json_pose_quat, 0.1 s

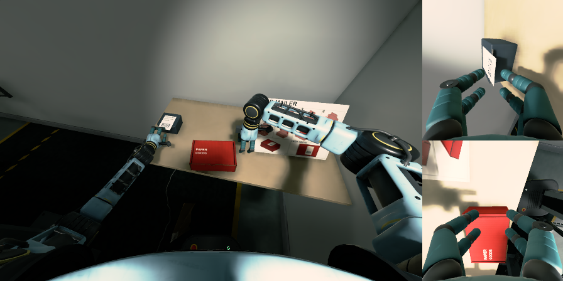R 509 -150 168, 1 0 -100, -100 4 -1, 44, tips 19 -30 131, 19 30 131, -19 31 131, -19 -30 131. L 649 282 96, 94 -5 -34, -34 2 -94, 25, tips 19 21 131, 19 -21 131, -19 -21 131, -19 21 131. Base. Head 0 52. Camera 130 1 691, 61 0 -79, 0 -100 0
{"right": {"position": [0.509, -0.150, 0.168], "rotation": [0.002, -0.695, 0.719, -0.005], "gripper": 0.044, "thumb": [0.019, -0.030, 0.131], "index": [0.019, 0.030, 0.131], "middle": [-0.019, 0.031, 0.131], "ring": [-0.019, -0.030, 0.131]}, "left": {"position": [0.649, 0.282, 0.096], "rotation": [0.394, -0.563, 0.596, -0.416], "gripper": 0.025, "thumb": [0.019, 0.021, 0.131], "index": [0.019, -0.021, 0.131], "middle": [-0.019, -0.021, 0.131], "ring": [-0.019, 0.021, 0.131]}, "base": [0.000, 0.000, 0.000], "head": [0.001, 0.908]}

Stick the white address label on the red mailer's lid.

{"right": {"position": [0.509, -0.151, 0.152], "rotation": [0.003, -0.695, 0.719, -0.005], "gripper": 0.045, "index": [0.019, 0.031, 0.131], "ring": [-0.019, -0.030, 0.130]}, "left": {"position": [0.649, 0.282, 0.078], "rotation": [0.394, -0.564, 0.596, -0.415], "thumb": [0.019, 0.021, 0.132]}}
